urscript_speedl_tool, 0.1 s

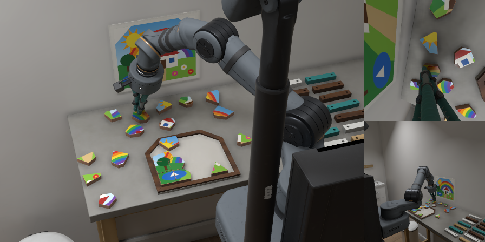R -160 1138 1415, -20 95 26, 94 26 -23, 4. Base. Camera 1947, -1 64 77, 100 2 0

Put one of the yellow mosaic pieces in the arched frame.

speedl(in_tool([0.004, -0.009, -0.046, -0.06, -0.03, -0.04]), a=5)
rq_move(241)
set_base([0.000, 0.000, 0.00])
